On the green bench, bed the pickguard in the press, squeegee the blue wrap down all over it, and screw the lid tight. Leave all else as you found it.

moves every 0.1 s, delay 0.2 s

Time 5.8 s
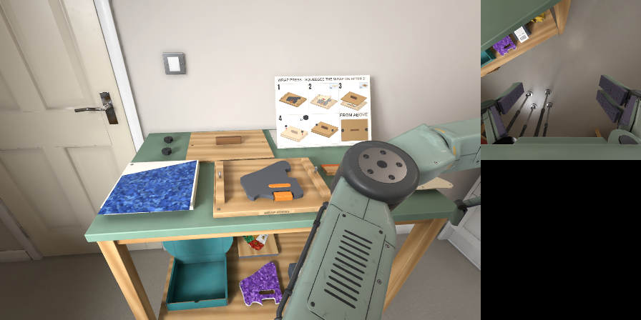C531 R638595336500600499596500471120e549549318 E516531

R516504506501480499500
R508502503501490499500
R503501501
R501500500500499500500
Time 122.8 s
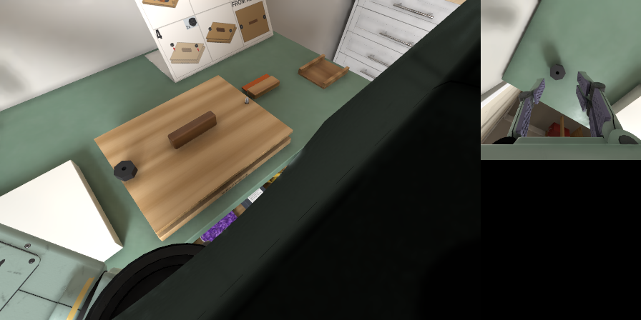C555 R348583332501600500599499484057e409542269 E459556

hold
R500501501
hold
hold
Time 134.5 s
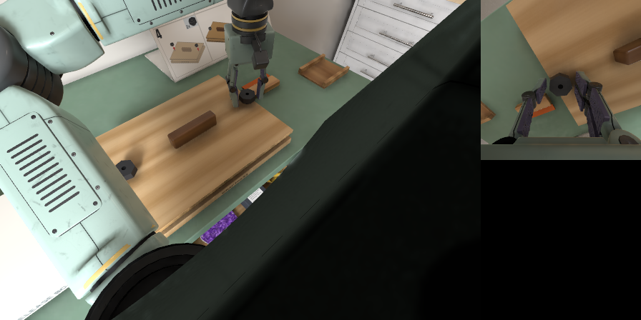C555 R505585358500600500407500464051e432538306 E459556

R500500500500442500500e500501500
R500500500500442500500e500497498
R500500500500444500500e499502501
R500500500500444500500e500498499
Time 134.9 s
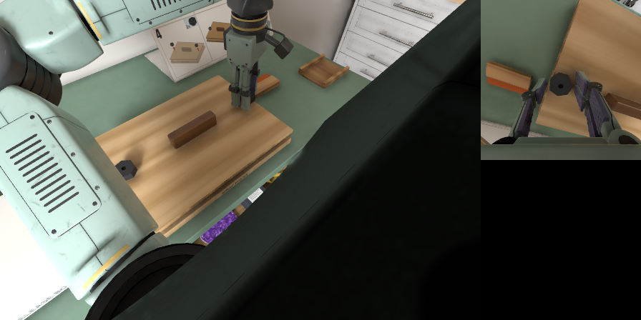C555 R505585358500600500464500407051e432538306 E459556

R500500500500443500500e500501501
R500500500500442500500e500500500
R500500500500443500500e500503502
R500500500500443501500e501499500
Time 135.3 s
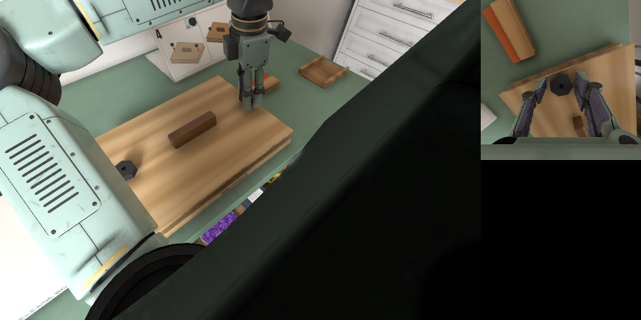C555 R505586358500600500544500410051e432538306 E459556

R500500500500443500500e501501501
R500500500500443500500e500498499
R499500500500444500500e500500500
R500500500500444500500e501498499
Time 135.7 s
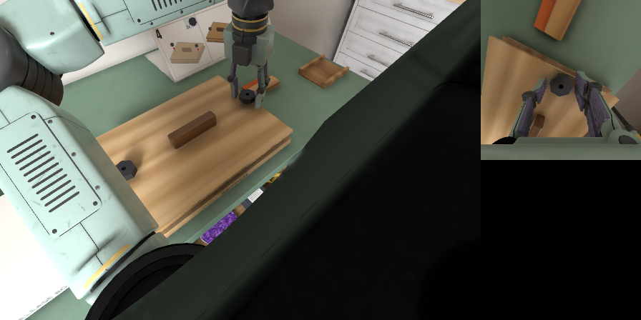C555 R505586358500600500599500484051e432538306 E459556

R500500500500443500500e500501500
R500500500500444500500e500498499
R500500500500451500478e500503502
R500500500500490500500
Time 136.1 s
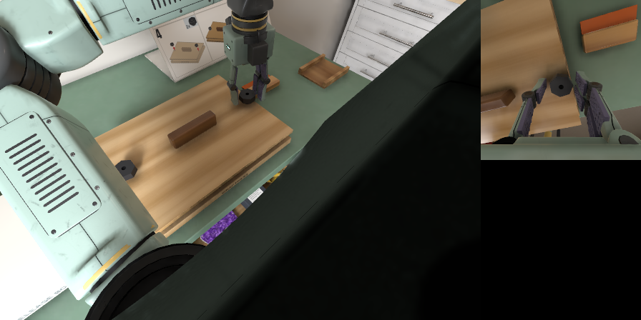C555 R505585358500600500585500553051e432538306 E459556

R500500500500531500500e498519509
R500500500500552500500
R500500499500556501500
R500500499500557500500e500506503
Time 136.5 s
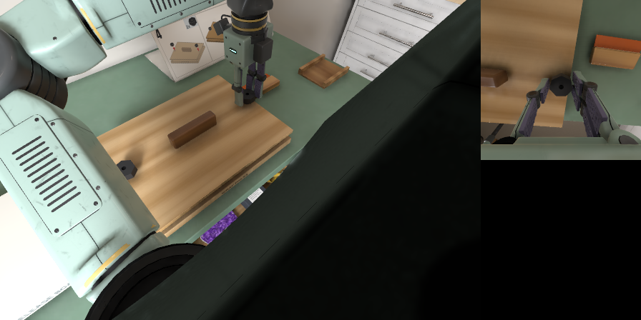C555 R505585358500600500574500567037e432542307 E459556

R500500499500557500500
R500500499500557501504e500501500
R499500499499556500500e501499500
R499500499500557500500e500502501
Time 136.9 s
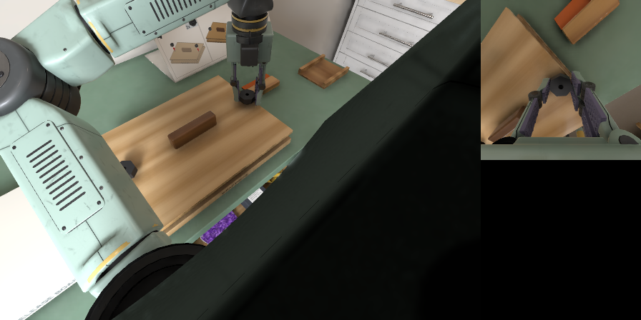C555 R505586358500600501600500490036e431547310 E459556

R499500499500557501500e500499500
R499500499500557501500e500500500
R499500500500556501500e500496498
R499500500500557501500
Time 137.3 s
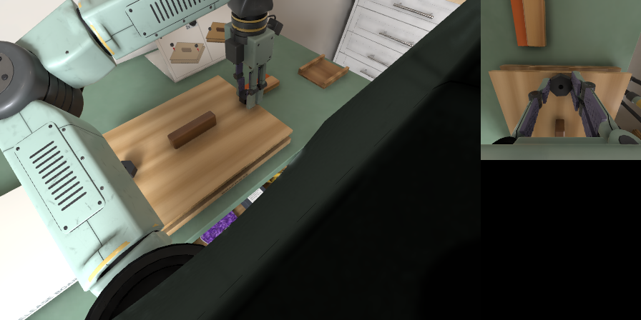C555 R505586358501600500559500420036e431547310 E459556

R499500500500557500500e500498499
R498500500500557501500
R499500500500556501500e500495498
R499500501500557500500e500498499
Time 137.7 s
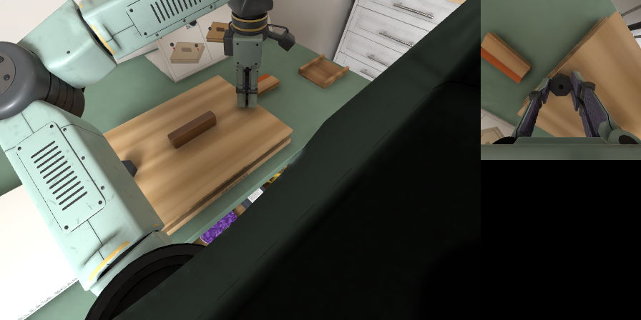C555 R505585358501600500481500402036e431547310 E459556

R499500501500556500500e500498499
R499500501500557500500e500502501
R499500501501556500500e500498499
R499500501500557500500e499499499
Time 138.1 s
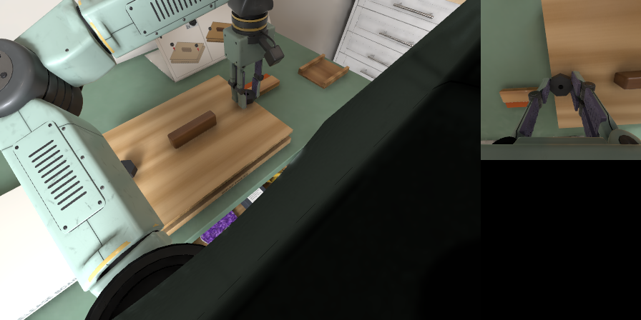C555 R505585358500600499414500449036e432546310 E459556

R499500501500556500500
R500500501501556500500e500505502
R500500501500552500500e500500500
R500500501500534500500
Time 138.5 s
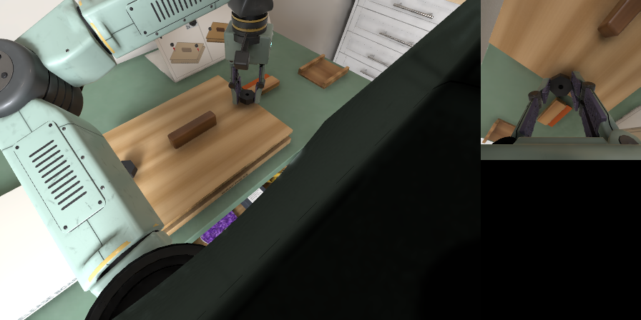C555 R505586358500600499404500529036e432548310 E459556

hold
hold
hold
R500500501500477500515
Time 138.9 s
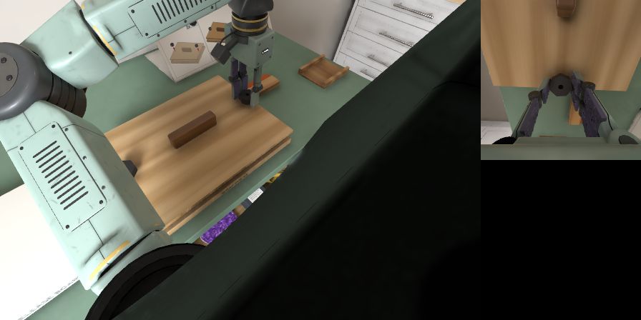C555 R505586358500600499430500572036e432548311 E459556

R500500501501454500500
R500500501501443500500e500478489
R500500500500443500500
R500499499500443499500
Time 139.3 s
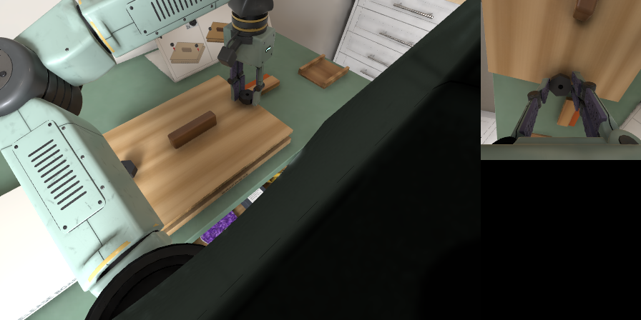C555 R505586358500600500407500537044e432543308 E459556

R500499500500444499500e500494497
R500500500500444500500e500499500
R500501500500444500500e500501501
R500500500500444500500e500498499
